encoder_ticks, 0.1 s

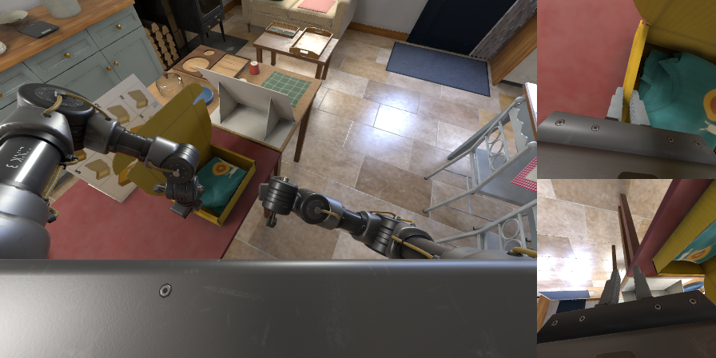R joints 26 13 -68 117 -3 -103 71, 428 -28 130, 53 0 -85, 0 100 0, 23. L joints 79 27 -127 116 -69 -33 65, 390 279 59, 11 23 -97, 90 -43 1, 13. Torso joints 860. Base. Head 0 60. Camera 117 0 739, 50 0 -87, 0 -100 0
2346,2193,1275,3382,2017,872,2859,23,2952,2351,603,3362,1261,1675,2793,13,860,0,0,2048,2048,2731

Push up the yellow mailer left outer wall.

2346,2193,1276,3382,2017,872,2859,23,2951,2352,601,3367,1260,1672,2797,10,860,0,0,2048,2049,2731
